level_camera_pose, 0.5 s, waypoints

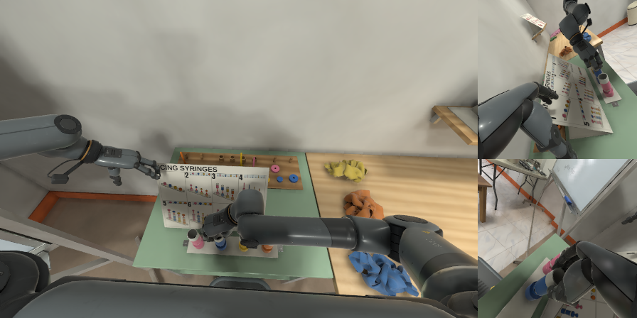R -71 642 167, 1 100 0, -100 1 -8, 28, tips 16 24 123, 25 68 124, 6 68 124, -14 43 56. L -332 498 309, 0 100 0, -96 0 -29, 96, tips 17 13 122, 29 -106 123, 6 -107 125, -13 -40 66. Base. Camera 786, 0 79 62, 100 0 0
R482661292501600500400501492028t500500500i500500500m500500500r500500500 L417624327500600500404500471096t500500500i500500500m500500500r500500500 B500500500

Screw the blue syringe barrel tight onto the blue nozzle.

R482661292501600501443500582013t503519495i499491498m500492497r500499500
